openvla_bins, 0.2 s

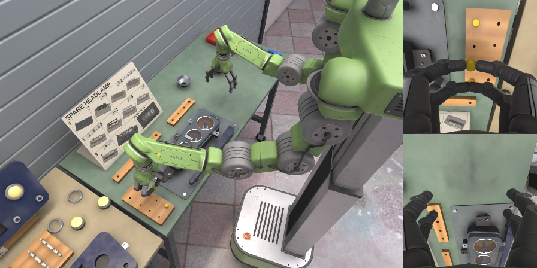R 94 -246 1403, 0 61 79, 83 44 -34, 114, tips 18 -65 147, 18 65 147, -18 65 147, -18 -65 147. L -190 196 1103, 0 61 79, -52 68 -52, 10, tips 18 14 131, 18 -12 131, -18 -5 129, -18 6 129. Base. Camera 1094, 0 -61 -79

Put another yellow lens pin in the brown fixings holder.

128 128 128 128 128 128 230 128 128 128 128 128 128 128 128 128 128 128 128 126 149 146 128 128 128 0 128 128 128 128 128 128 128 128 128 128 128 128 128 128 128
